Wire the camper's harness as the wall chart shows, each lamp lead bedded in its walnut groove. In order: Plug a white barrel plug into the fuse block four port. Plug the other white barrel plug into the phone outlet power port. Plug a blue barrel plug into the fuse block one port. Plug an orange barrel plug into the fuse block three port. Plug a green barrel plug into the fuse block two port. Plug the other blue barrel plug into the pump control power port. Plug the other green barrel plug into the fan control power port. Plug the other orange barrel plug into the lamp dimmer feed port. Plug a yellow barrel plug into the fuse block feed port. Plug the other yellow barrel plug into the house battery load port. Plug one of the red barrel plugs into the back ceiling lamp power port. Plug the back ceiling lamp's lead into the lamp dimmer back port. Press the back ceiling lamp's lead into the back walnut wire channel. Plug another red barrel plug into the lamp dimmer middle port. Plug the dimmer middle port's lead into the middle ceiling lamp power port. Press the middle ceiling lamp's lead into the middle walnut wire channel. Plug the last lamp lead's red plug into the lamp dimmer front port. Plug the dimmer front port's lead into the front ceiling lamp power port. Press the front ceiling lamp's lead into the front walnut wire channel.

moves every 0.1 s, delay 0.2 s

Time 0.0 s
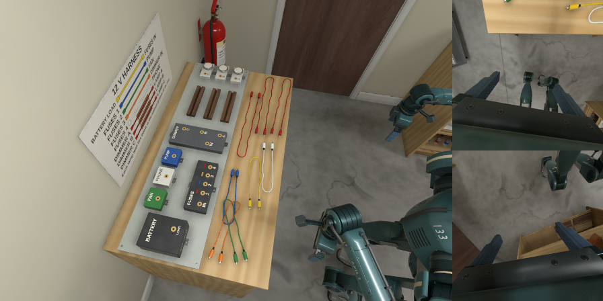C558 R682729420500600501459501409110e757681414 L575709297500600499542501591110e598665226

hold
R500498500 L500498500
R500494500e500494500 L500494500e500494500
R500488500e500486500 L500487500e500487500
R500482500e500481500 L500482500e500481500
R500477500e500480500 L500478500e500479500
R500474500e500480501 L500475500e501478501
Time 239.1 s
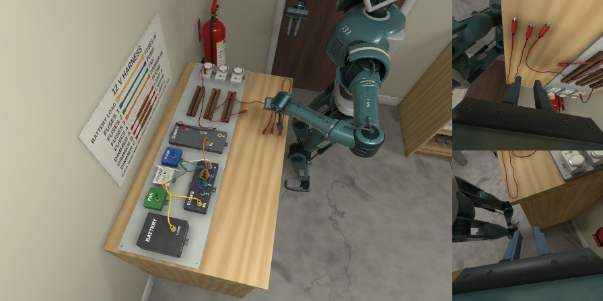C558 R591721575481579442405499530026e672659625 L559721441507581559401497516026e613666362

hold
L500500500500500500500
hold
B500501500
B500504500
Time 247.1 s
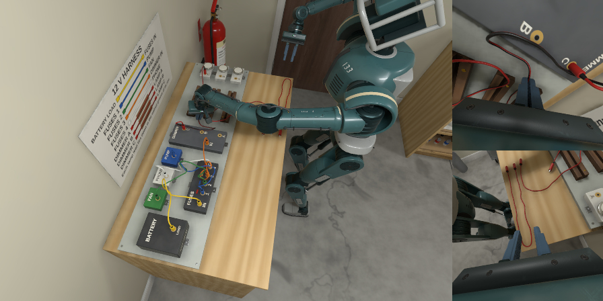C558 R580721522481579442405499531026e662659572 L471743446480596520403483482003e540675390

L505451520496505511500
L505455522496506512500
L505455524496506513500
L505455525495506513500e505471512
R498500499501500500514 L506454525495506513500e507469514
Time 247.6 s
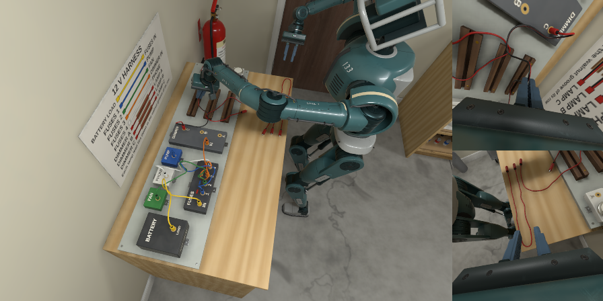C558 R580721522481579442405499531026e662659572 L473716456464592517407465492003e539658388

R488502495504501502500 L506455524496506513500
R475503490507501504500 L505454524496506513500
R459505484512501506500 L505454525496506513500
R447507480516502508500 L504458523496505512500
R441506478517503509500 L498475511496505510500
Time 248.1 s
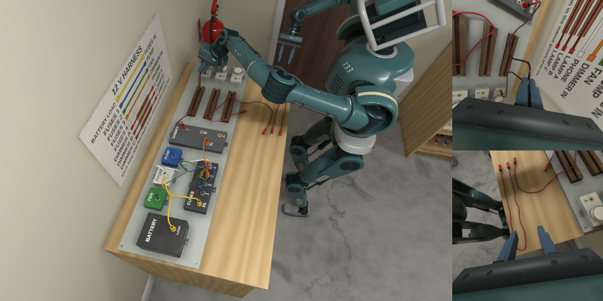C558 R573722519477582448405493531040e657663573 L476691470444581514418443506003e543643395

R439505478517503509500 L490494496496504507500e502494499
R440505478517503509500e430529482 L484515483498503502500
R440505477518503510500e431522476 L483528477499501498500
R440505478518503510500e433515469 L483535474499500496500
R441505478517502509500 L483534474499500496500
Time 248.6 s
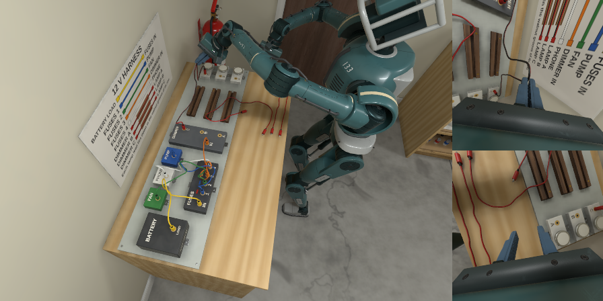C558 R541725506462589476410469530040e622684569 L472686470435575514427434516003e545639397

R441505478517502509500 L482533473499500497500
R443505478517502509500 L482534474499500497500
R454503483514502507500 L483533475500500496500
R466502488511502505500 L484532475500500496500
R483501494506501503500 L487526480499500498500e498514495
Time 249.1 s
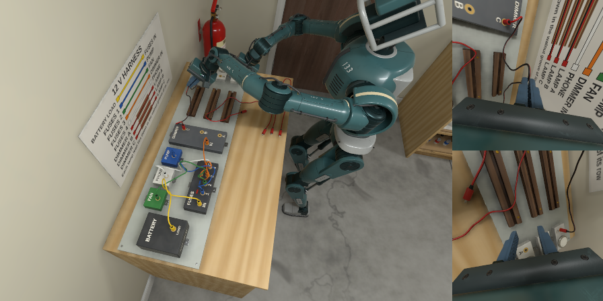C558 R510727494447585505417447520040e590690549 L463705456441580513422440517003e541649390

L491519485499500499500e499508497
R500501501 L496509493
hold
hold
hold
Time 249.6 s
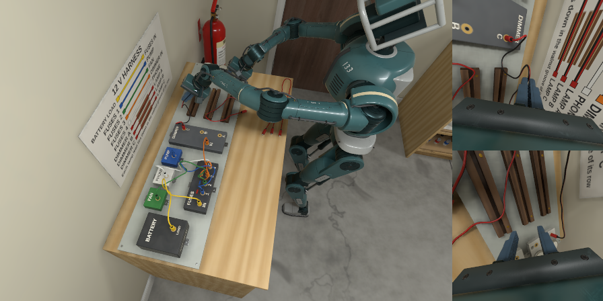C558 R503727491444582512420443517040e583690541 L458715447444582512420442517003e540656387

hold
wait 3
R489499504e496495498
R475499507e492493493
R460498510500500501500e487493485
R451498513e483492479
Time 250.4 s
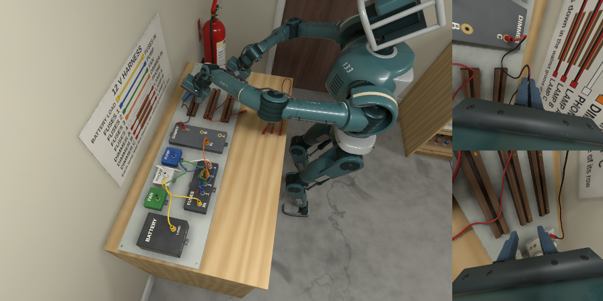C558 R500727493444582512420443517040e583689541 L458715447444582512420442517003e540656387

R447498514e481491473
R449500514500500501500e481491469
R459507511e484495469
R472514507e490498475
R482514504500499502500e494502483
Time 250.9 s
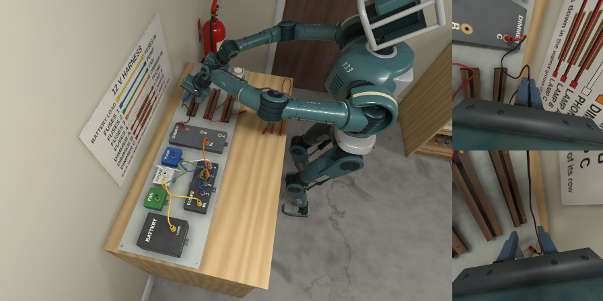C558 R474727500444582513420443518040e573685528 L458715447444582512420442517003e540656387

R489511502
R496507500
R499502500
hold
hold
